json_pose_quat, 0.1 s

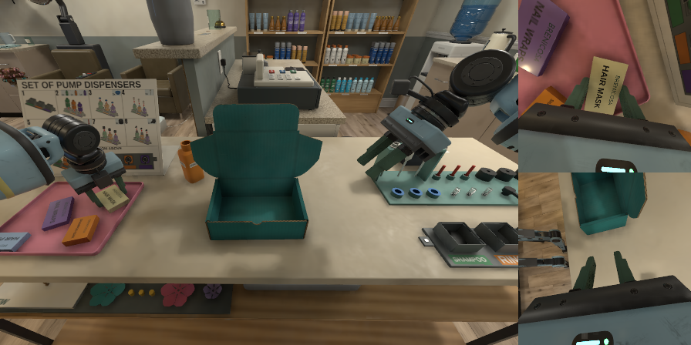R 577 -233 970, -1 58 -82, 100 2 0, 34. L 634 420 820, 12 13 -98, 78 -63 1, 54. Base. Camera 229 0 1226, 78 0 -62, 0 -100 0
{"right": {"position": [0.577, -0.233, 0.970], "rotation": [0.218, -0.669, -0.679, -0.212], "gripper": 0.034}, "left": {"position": [0.634, 0.420, 0.820], "rotation": [0.034, -0.899, -0.429, -0.084], "gripper": 0.054}, "base": [0.000, 0.000, 0.000]}

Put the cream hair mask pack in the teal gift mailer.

{"right": {"position": [0.578, -0.233, 0.970]}, "left": {"position": [0.631, 0.412, 0.840], "rotation": [0.033, -0.906, -0.413, -0.084], "gripper": 0.051}}
